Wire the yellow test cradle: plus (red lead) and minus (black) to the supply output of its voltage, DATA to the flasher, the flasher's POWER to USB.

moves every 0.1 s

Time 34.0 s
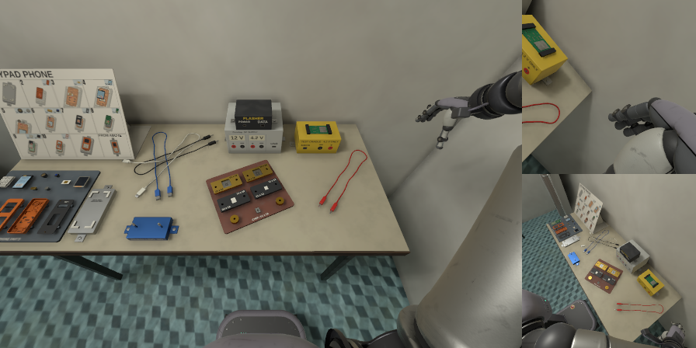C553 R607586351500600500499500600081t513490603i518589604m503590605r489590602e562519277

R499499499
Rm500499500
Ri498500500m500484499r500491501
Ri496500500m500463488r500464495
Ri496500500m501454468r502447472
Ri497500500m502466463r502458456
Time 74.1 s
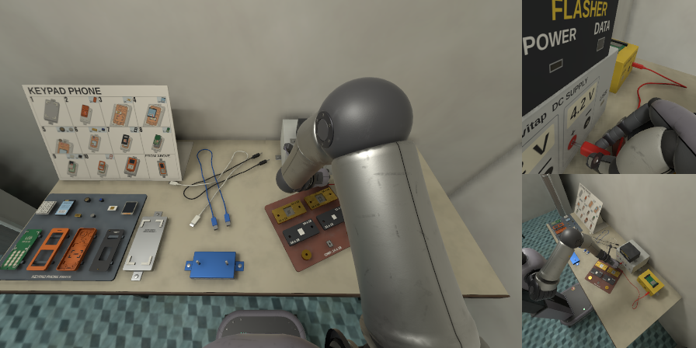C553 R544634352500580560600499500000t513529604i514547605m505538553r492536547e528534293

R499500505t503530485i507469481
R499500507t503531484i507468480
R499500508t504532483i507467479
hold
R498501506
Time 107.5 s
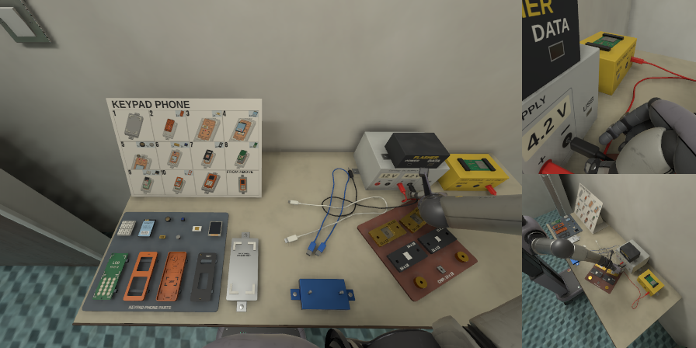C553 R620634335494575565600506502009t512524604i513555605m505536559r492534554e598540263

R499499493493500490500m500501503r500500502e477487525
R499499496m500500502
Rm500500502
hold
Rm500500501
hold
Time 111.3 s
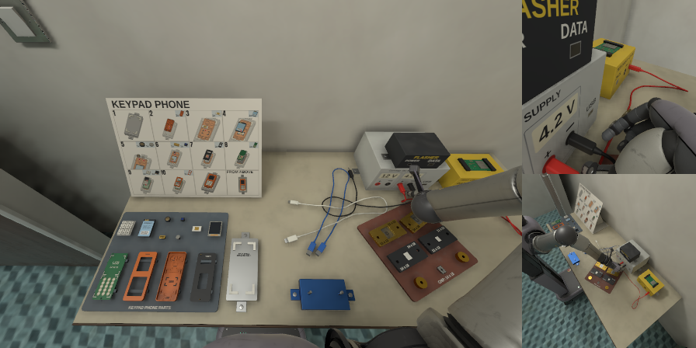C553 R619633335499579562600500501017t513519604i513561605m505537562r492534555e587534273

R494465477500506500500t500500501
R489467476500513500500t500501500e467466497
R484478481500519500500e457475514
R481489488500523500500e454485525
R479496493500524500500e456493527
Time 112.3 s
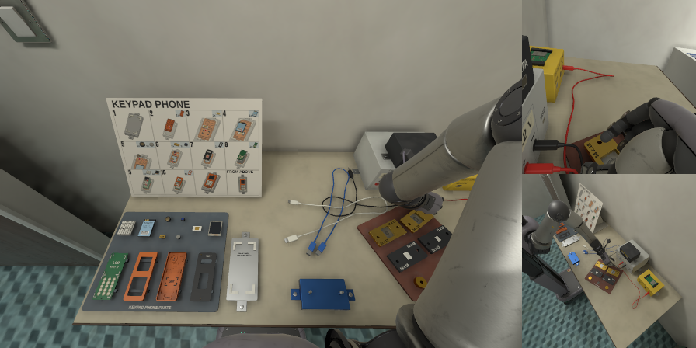C553 R608622325532578554586500449016t513520605i513559605m505537562r492534555e561523282

R479500495499525500500e496507508
R479500495500525500500e501507507
R479500495500525501500
R479500495500525501500
R479499496500525500500
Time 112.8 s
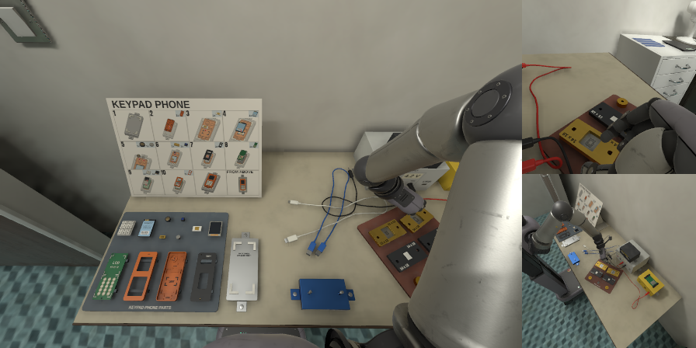C553 R600622322548579539562500422016t513520605i513559605m505537562r492534555e559526285

R479499496500525500500
R480499496500525500500
R480500495500525500500
R480500495500524500500
R480500496500524500500
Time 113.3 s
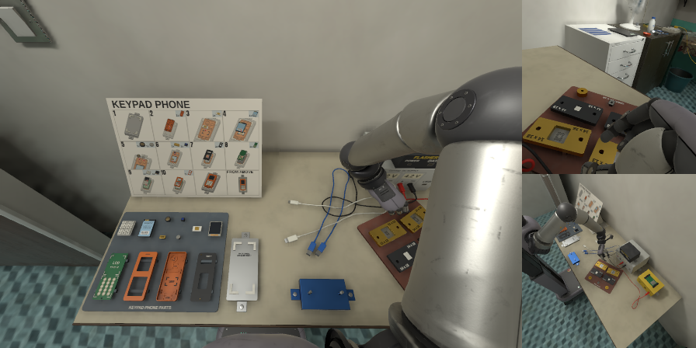C553 R592622320559579519531500405016t513520605i513559605m505537562r492534555e558530290

R480500496500524500500
R481501496500525500500
R481501496500525500500
R481501496500525500500
R481501496500525500500
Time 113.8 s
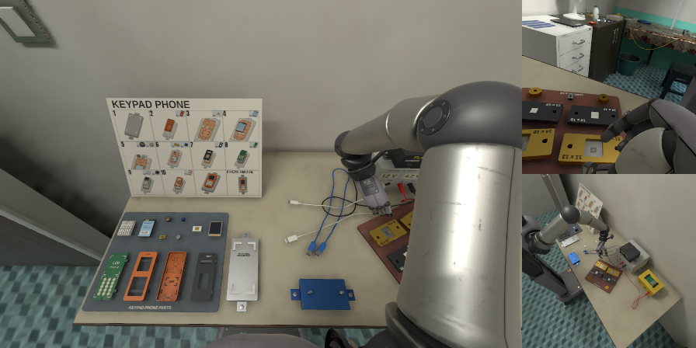C553 R584623317562579497495500400016t513520605i513559605m505537562r492534555e558536293

R481501496500525500500
R482501496500524500500
R482501496500524500500
R482501496500524500500
R482502495500525500500
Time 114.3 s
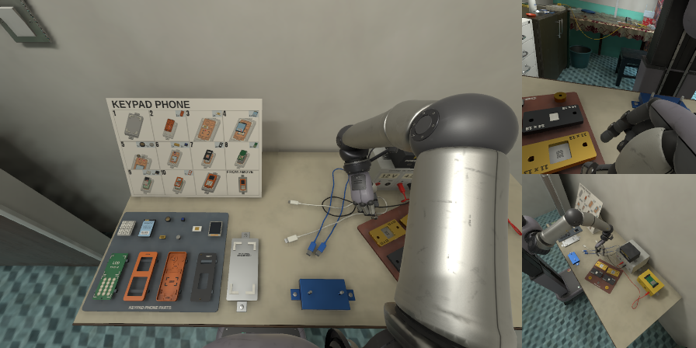C553 R577624315557579476461500408016t513520605i513559605m505537562r492534555e559540295

R482502495500525500500
R482502495500525500500
R482502495500525500500
R482502496500525500500
R483503495500525500500
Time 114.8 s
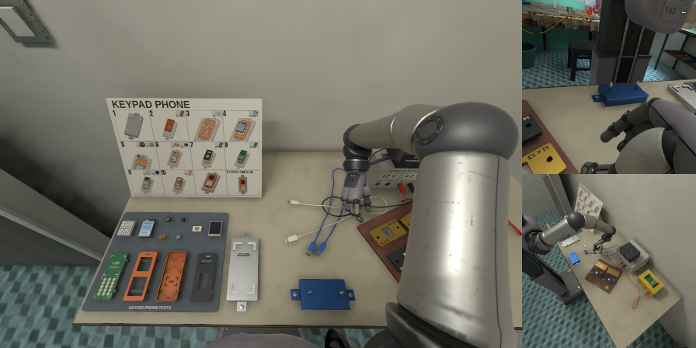C553 R569625313545579457431500428016t513520605i513559605m505537562r492534555e563543296

R483503495501524500500
R483503495501524500500
R483503495500525500500
R483503495500525501500
R483503494500525501500
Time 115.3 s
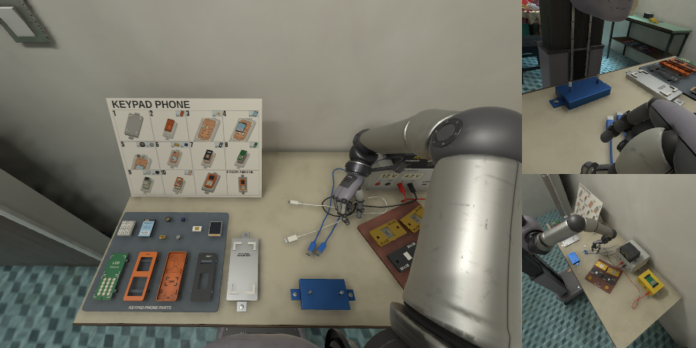C553 R562626310527579444410500457016t513520605i513559605m505537562r492534555e567543294

R483503494500525500500
R482503494500525500500
R482503494500525500500
R483503494500524500500
R483504494500524500500
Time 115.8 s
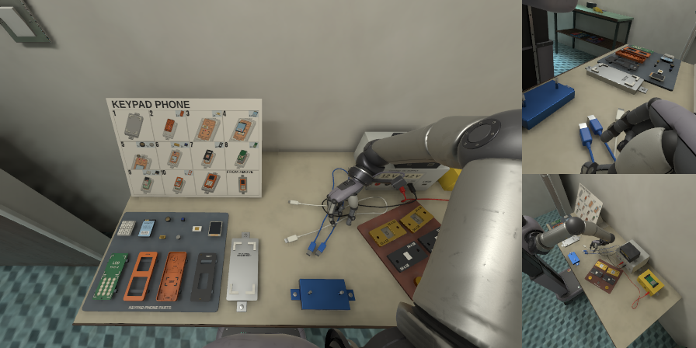C553 R554628308505579439400500492016t513520605i513559605m505537562r492534555e573541290

R483504494500525500500
R483504494501525500500
R483503493500525500500
R483503493500525500500
R483503493500525500500
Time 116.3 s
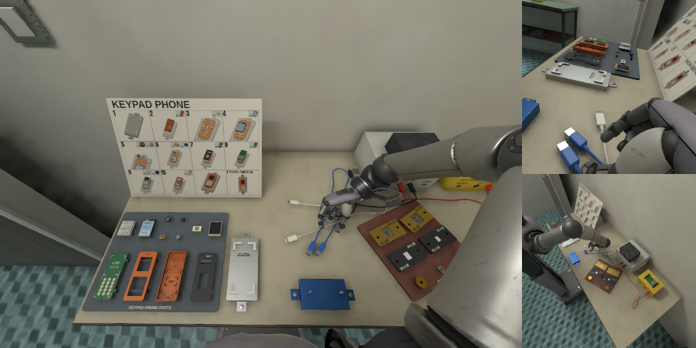C553 R547630306483579441404500527016t513520605i513559605m505537562r492534555e579538284

R483503493500524500500
R486503494500520500500e512495486
R488502495501516500500e509497489
R493501497500510500500
hold
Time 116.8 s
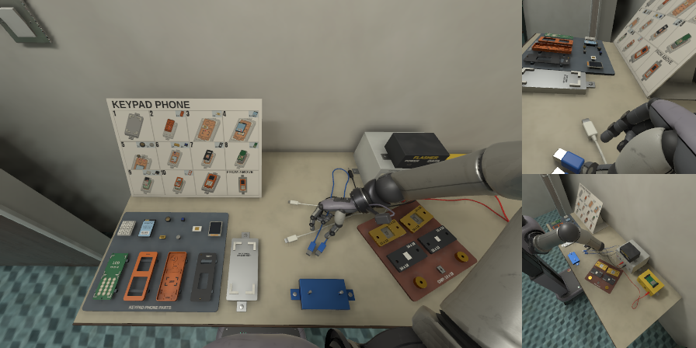C553 R541631304468579448415500553016t513520605i513559605m505537562r492534555e584536278

hold
hold
R497505497
R495511493
R492519488
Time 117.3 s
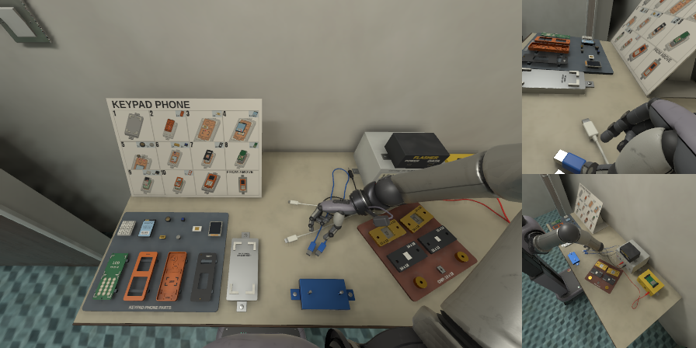C553 R540633303467579448416500554016t513520605i513559605m505537562r492534555e585537278

R491524486501500500500
R492522488
R494518492
R496512496
R497511497
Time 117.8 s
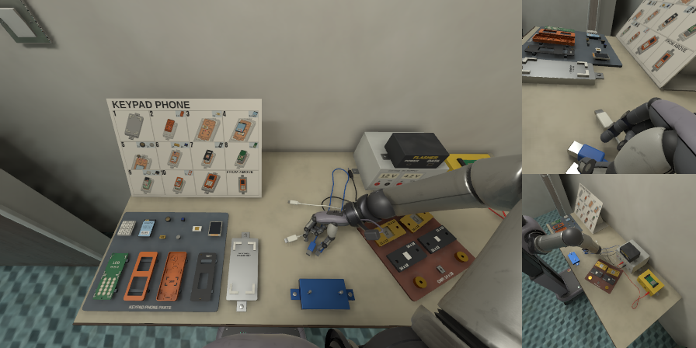C553 R537640299467579448416500554015t519521604i513559605m505537562r492534555e587542281

Rt492499500
Rt490499500
Rt487499500
Rt486498500
Rt484498500
Rt482498500
Rt481498500
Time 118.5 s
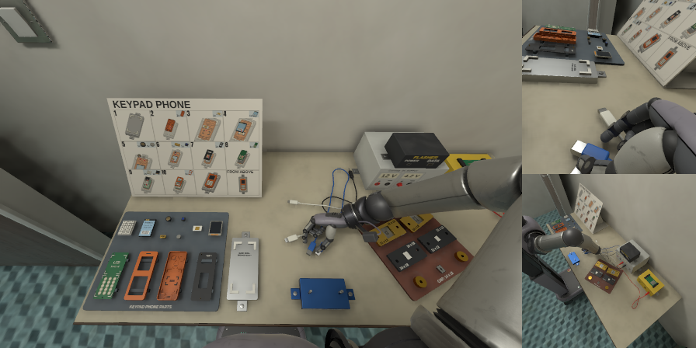C553 R537641299467579448416500554014t519521604i513559605m505537562r492534555e587543281

Rt480498499
Rt479498499
Rt478498498
Rt478498498
Rt477498497
Rt477497497
Rt486502499i500496500
R501503503t493503500i500495500
R501501503t495503500
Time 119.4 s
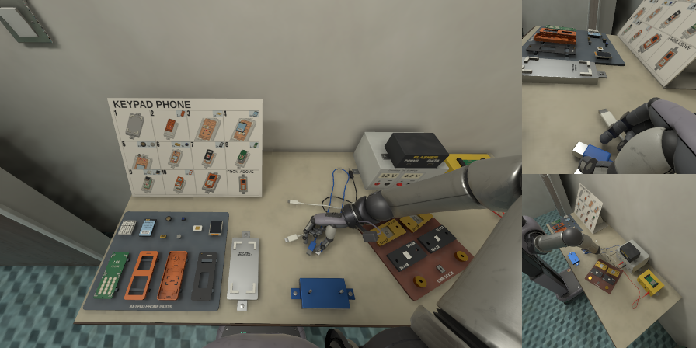C553 R537641299467579448416500554012t518522604i513556605m505537562r492534555e587543281

R498500503t495502499i500497499
R497500504t495509498i501491498m500500498r500500498
R496501504t496516495i502484495m500500497
R496502503t498518494i503483493r500500497
R497503502t499514495i502488495m500500497
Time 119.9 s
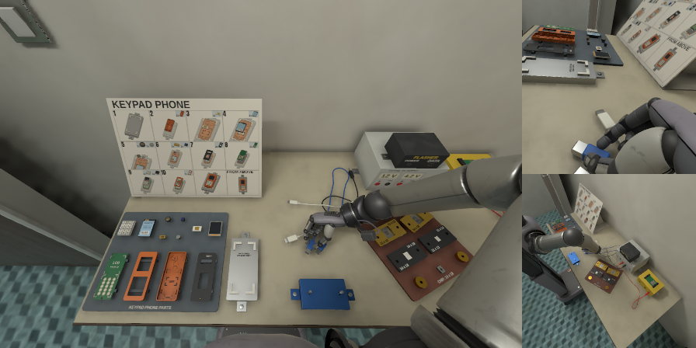C553 R536641299467579448416500554002t516527603i514548604m505537560r492534553e587543281

R497505501t498510497i501493497r500500498
Ri500496499m500500497r500500498
Rt497506499i500498500r500500498
Rt497503500i500501501m500500497r500500498
Rt497501500i500503501r500501498
Rt496500500i499505502m500501498
Rt496499500i499506502m500500501r500501500
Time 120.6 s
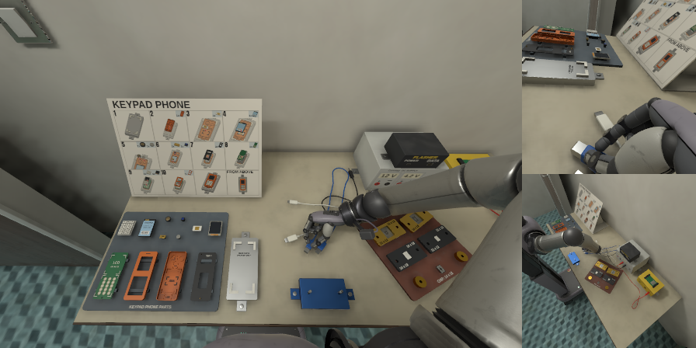C553 R535641300467579448416499554000t517529603i515544602m506537554r492535549e586543282

R499504499t496498501
R499500499t496496501i498509502m500499503r500500503
R499498499t495494501i498510502m500498504r500499505
R499497499t495493501i499507501m500500506
Rt495493501r500500504
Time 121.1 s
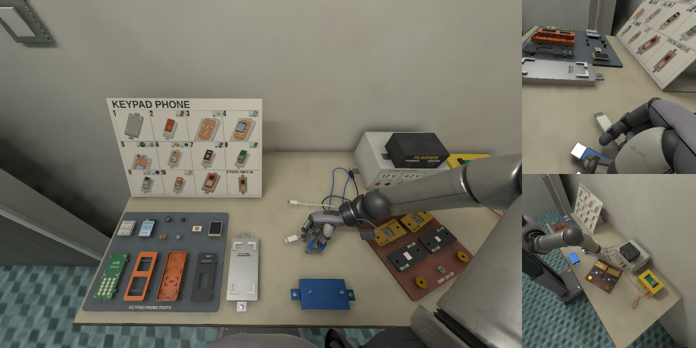C553 R535640300467579448416500554009t515524604i513555605m506536561r492534554e587542281

Rt496495501r500500502
Rt496497501
hold
hold
R500500501t497500500
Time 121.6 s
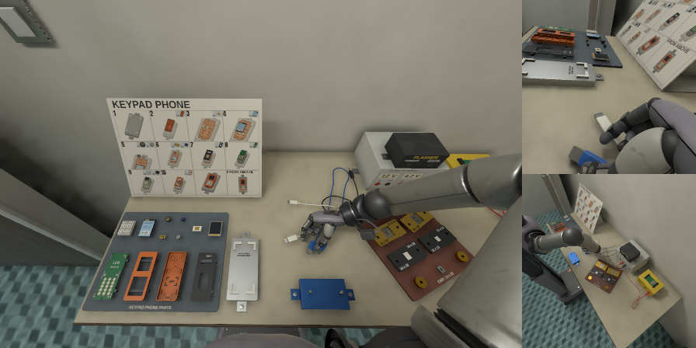C553 R536640300467579448416500554014t513520605i513556605m506537562r492534555e587542281

R500500502
R499502502t498501499
R499504501
R499506500t499502499
R499506500t500502500
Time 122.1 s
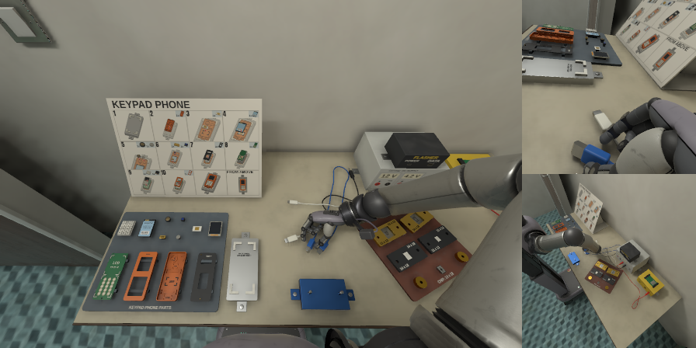C553 R536642300467579448416500554013t511521604i513556605m506537562r492534555e587543281

Rt501501500
R499502500t502501500
R499501499
hold
hold
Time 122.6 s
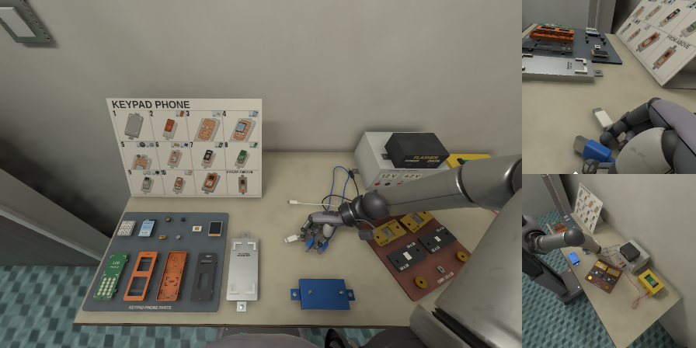C553 R536642300467579448416500554012t513522604i513556605m506537562r492534555e587544282

Rt500504500i500496500
hold
Ri500496500
Rt499504500i500496500
Ri500496500
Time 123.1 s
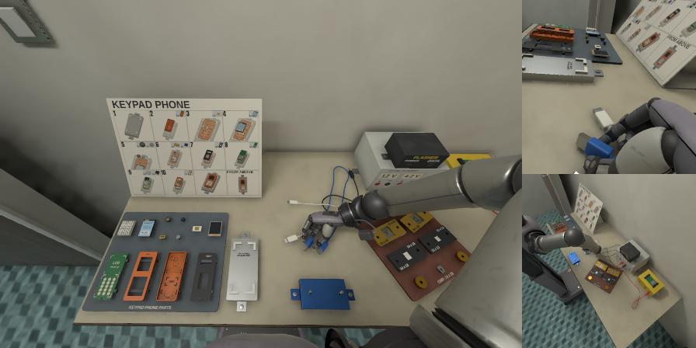C553 R536642300467579448416500554005t514526604i513552605m506537562r492534555e587544282

Rt499504500i500495500
Rt499503499i500497499
Rt500511496i502490496m500500498r500500498
Rt501518493i503484493m500500497
Rt501513496i502489496r500500497
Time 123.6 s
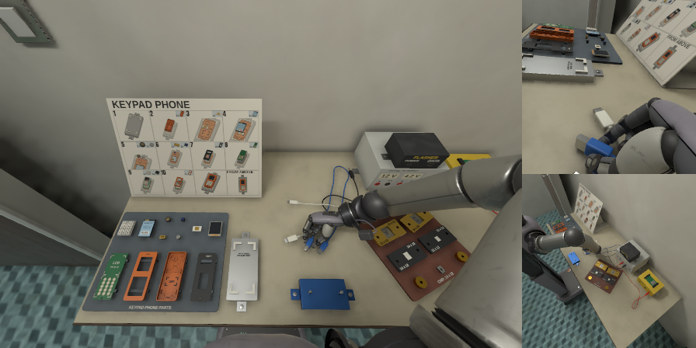C553 R536642300467579448416500554002t513528604i514549605m506537560r492534554e587544282

Rt500508498i501494498m500500497
Rr500500498
Rm500500497r500500498
Ri501493497r500500498
hold
Rm500500498r500500498
hold
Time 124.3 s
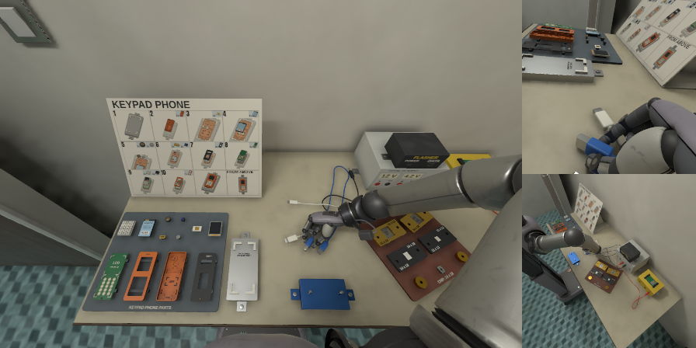C553 R536642300467579449416500554002t513528604i513550604m506537556r492534550e587544282

hold
Rt501508497i501493498m500501498r500501498
R499501500
hold
hold
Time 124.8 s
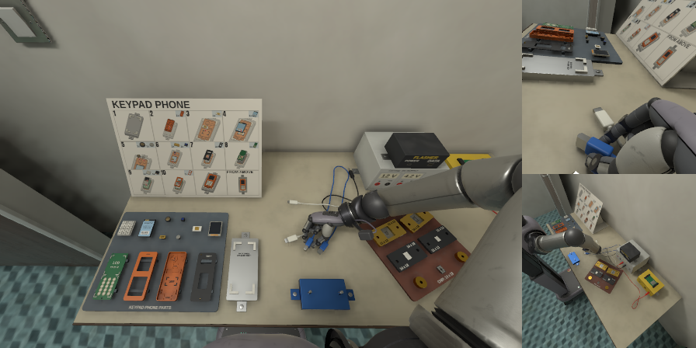C553 R536643300467579448416500554003t514528604i513550605m506538553r492535547e587544282

R499495499t500510497i501490497r500501500
R500487499t501512496i502488496
R506470501500503500500t501510497i502490497e497474485
R513455502500508500500t501507498i501493498
R524453505500514500500
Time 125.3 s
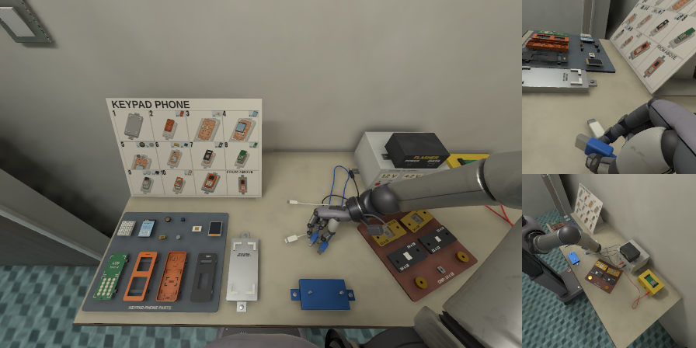C553 R538633301464579450419500558003t513528604i513550605m506538553r492536547e586538277

R533460506500520500500t501509498i501492497
R539468507500523501500t502511497i502489496
R542472508499524501500t502513495i502488495
R541473508499524500500t502515494i502486494e502482466
R541473508499524500500t503517493i503484493e494479474
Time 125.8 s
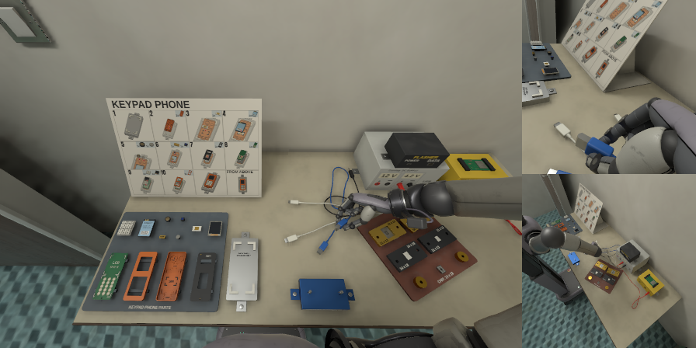C553 R554619305450579464442500581002t513529604i513549605m506538553r492536547e590527261

R541473508500524500500t502510497i502490497e486477482
R541473508500524500500t501507498i501493498r500501499e480477490
R542474508500524499500e477478496
R541475508500525499500e476481501
R541478508500525500500e476485506
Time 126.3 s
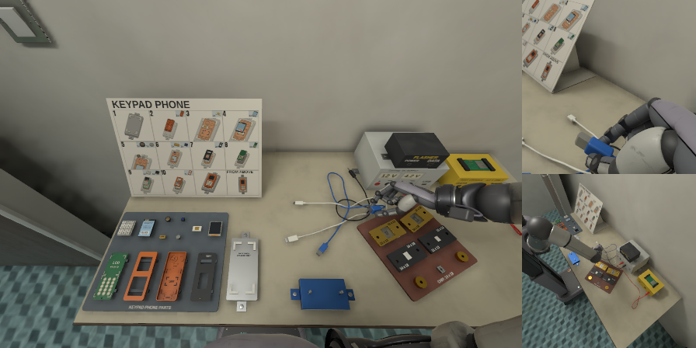C553 R572609309441579484474500597003t514528604i513550605m506538553r492537546e582518256

R541481508500524500500e477489511
R541484508500524500500e479493515
R541486509500524499500e481496518
R540490508500525500500e484500521
R540493508500525500500e487503523
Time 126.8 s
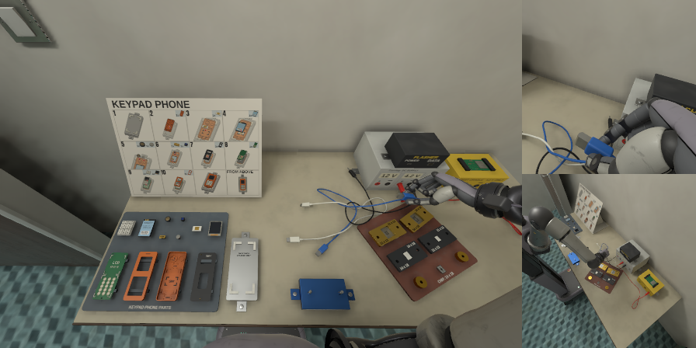C553 R589602314438579506509500600003t514528604i513550605m506538553r492537546e574515262

R540496508500524500500e494505517
R540499508500524499500e501506510
R540502508500524499500e507506504
R540506507500525500500e509507502
R539509508500525500500
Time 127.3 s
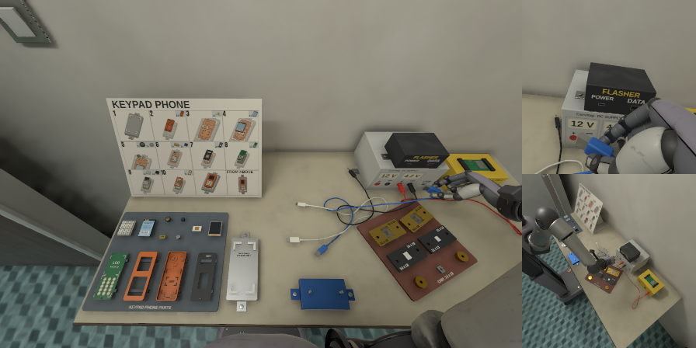C553 R606603318444579527543500590003t514528604i513550605m506538553r492537546e573517267

R539512508500525500500
R539515508500525499500
R539518508500525499500t502508498i501491497
R539521508500524500500
R539524509500524500500t502511496i502490496e516519510
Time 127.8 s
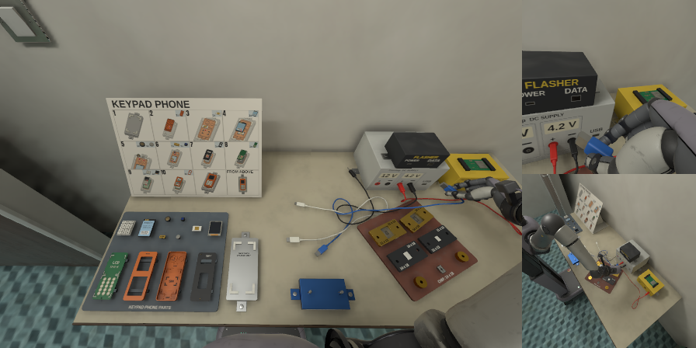C553 R624610322457579544572500570003t514528604i513549605m506538553r492537546e579522268

R539526509500525500500t501513495i502488495
R538528509500525499500t501515495i502486495
R538528508500525499500t502517494i503484494
R538529508500525499500t501518493i503482492
R538529509500525500500
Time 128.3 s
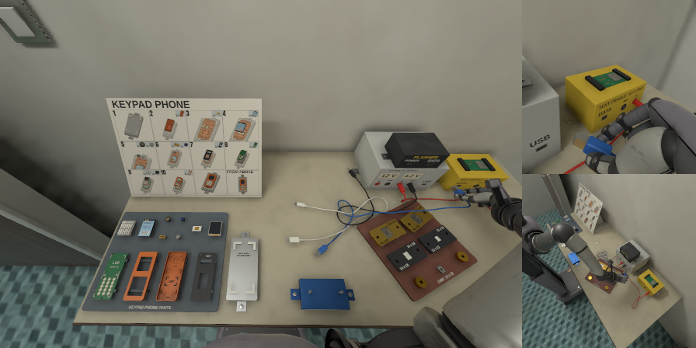C553 R641623327475579556592500540001t514529604i520548605m506538553r492537546e586532273

R539529509500525500500i500481491
R539529509500524500500t505518493i495482491
R537528509500524499500t509517493
R532524508500521499500i502484493
R524518506500516499500
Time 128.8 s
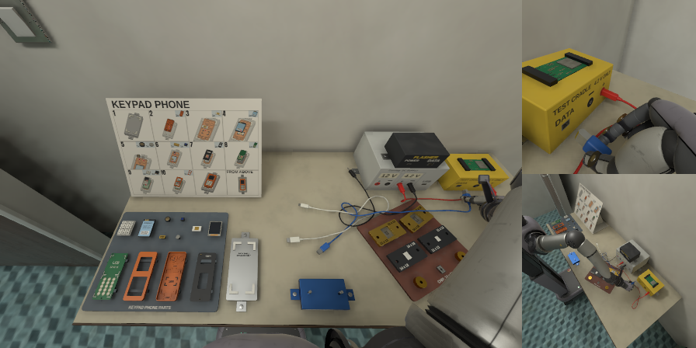C553 R657635331495579561600500508002t518528604i518548605m506538553r492537546e588546281

R514510504500510500500t501517494i501487494
R506504501t499510497i495491496
Rt500508498i495493497
Ri498493498
R499499500500500499500i500495498
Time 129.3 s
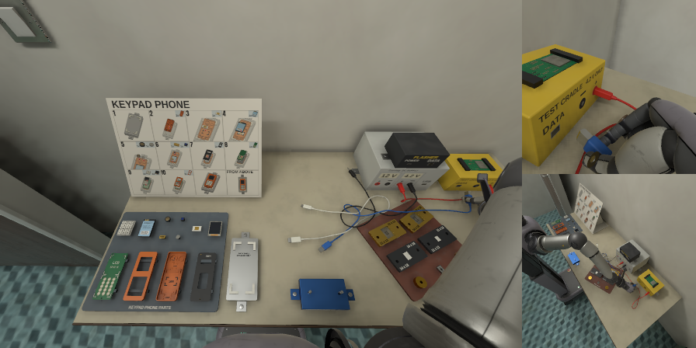C553 R660637331499579561600501501003t517528604i513549605m506538553r492537546e588551284

hold
hold
hold
R499498501498498500500t499507498i501493498
R499498504495496500500
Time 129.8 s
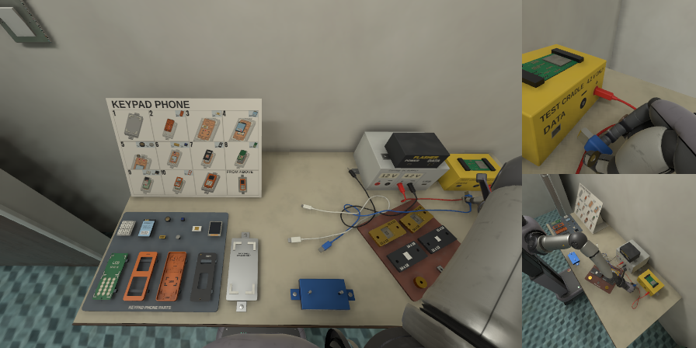C553 R660637332499580560600500502003t517529604i513550605m506538553r492537546e587551284

R499498507492493500500
R499498510489490500500i501491498
R499498511487489499500t498508498
R500498512486489498500
R500498510488490498500
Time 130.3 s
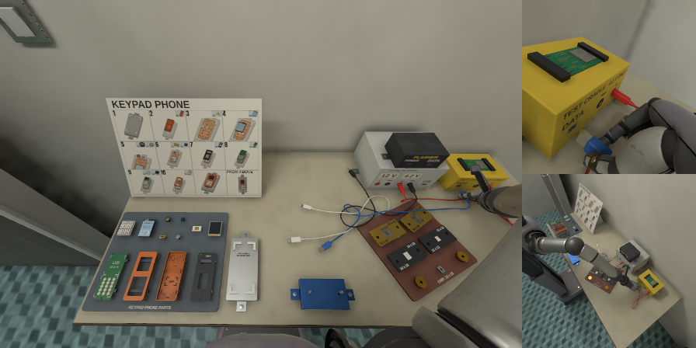C553 R659637336492589545599501516003t515528605i513549605m506538553r492537546e594550277

R500497508491492498500
hold
hold
hold
hold
R499499500500500500500
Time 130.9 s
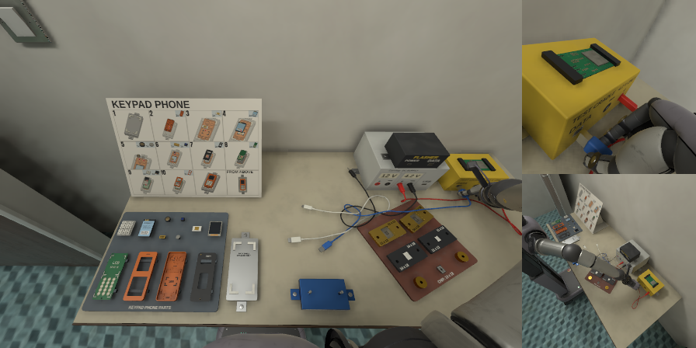C553 R660636337491591540598500521003t515528605i513549605m506538553r492537546e599552270

R499499499
hold
R499499500
R499499501
R500500502
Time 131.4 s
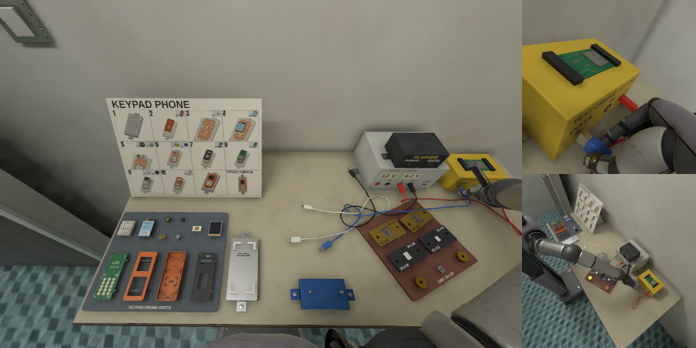C553 R660636338491591539598500521003t515528605i513549605m506538553r492537546e600552270

R500500502t498509497
R499499503
R498498504
R498499503
R498499503
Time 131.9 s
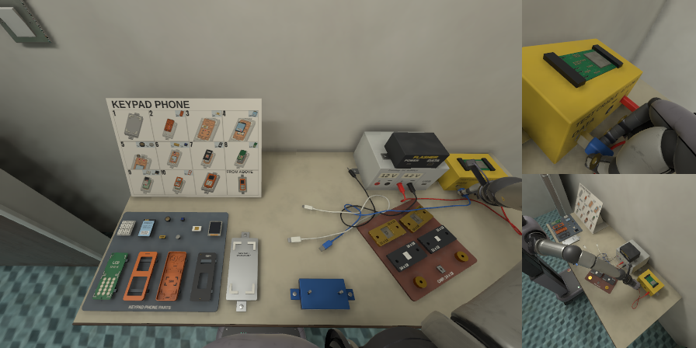C553 R660637339491592539598500521003t513528604i513550606m506538553r492537546e600554270

Rt500511497i502489496
Rt501513496i502487495
Rt502515495i503485494
Rt502517493i503483493
R498498501t502520492i504481491
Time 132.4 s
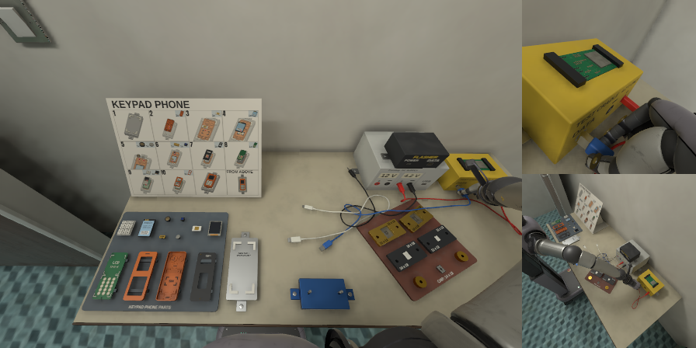C553 R660637339491592539598501521002t513529604i513549605m506538553r492537546e600554270

R498498499
R498498496
R498499490500500502500
R498500483499501504500t501514495i502487495
R498502476498503509500t500508497i501493497
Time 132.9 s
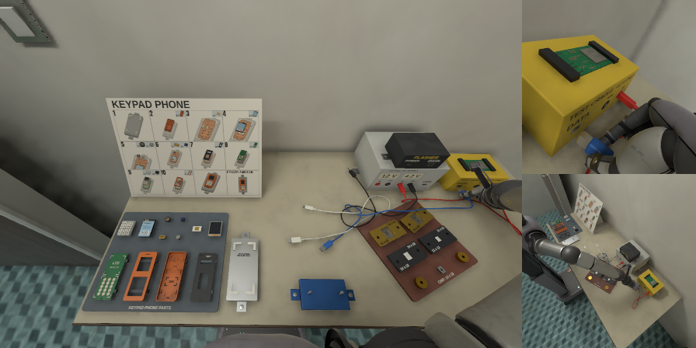C553 R660637335489591539598503521002t513528604i513549605m506538553r492537546e601553267

R497504472498504514500
R495506472498504518500t501509497
R494508473499504519500
R494509480499503515500
R495509487500502509500
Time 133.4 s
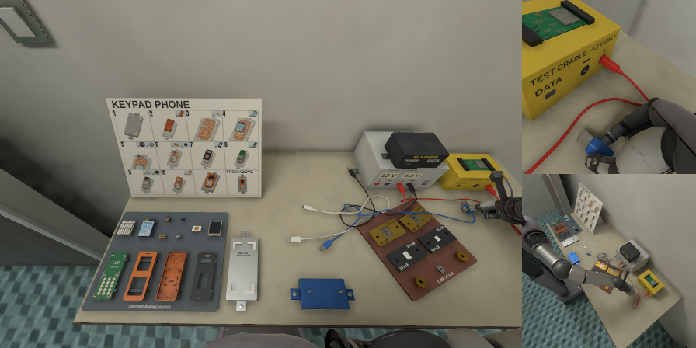C553 R658640325471588538596526515003t514528604i513549605m506538553r492537546e609559251

R497507494
R499504498500501502500t500506498i501494498
R501502498499505505500t500502499i500498499
R504499498499508508500t500499500i500501500
R506496498500508507500
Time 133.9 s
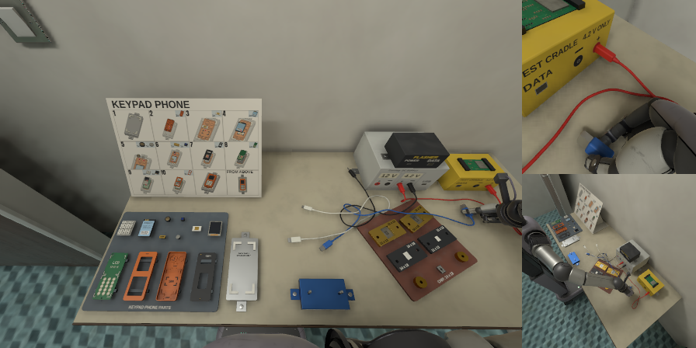C553 R658641324466585539594533509005t514527604i513551605m506538553r492537546e610562250

R507496498502505502500t500499500i500501500
R508496499505503495500t500498500i500502500
R507497499507503490500t500496500i500503500e497486501
R503496499510503486500i500503500
R499496497511503484500
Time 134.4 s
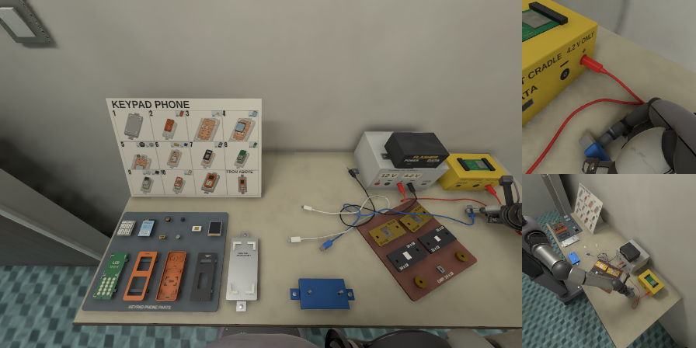C553 R662640324477584549597523506011t514523604i513554605m506538553r492537546e609560250

R494497495513502484500e464458567
R490498494514501485500m500499504r500499504e453472584
R490498497511501489500t499500500i499501500m500500505e460490569
Rm500500505r500499504
R498497500503500496500i500501500m500500504r500499504
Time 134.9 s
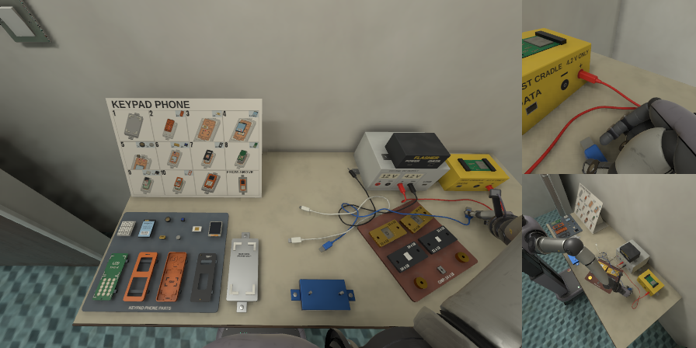C553 R660640322492579561600506506011t513523604i512556605m506537558r492535551e595549274

Rm499499503r500499504
Rt500499500m499499503r500499504
R499499500500500500500m500500502
Rm500500502
hold
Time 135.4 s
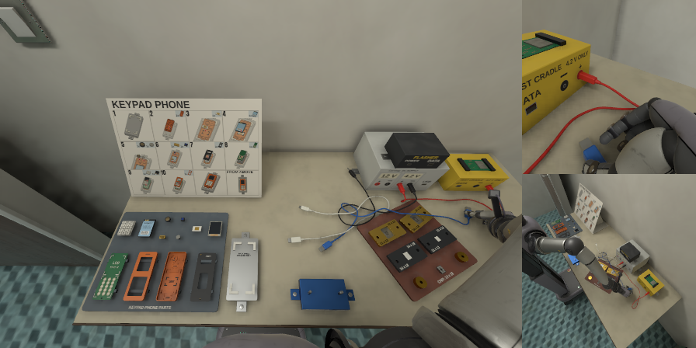C553 R660640322492579561600505507012t513522604i513556605m505536562r492534555e594549276

R499499500
hold
hold
hold
R499498500
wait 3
R498499500500504500500
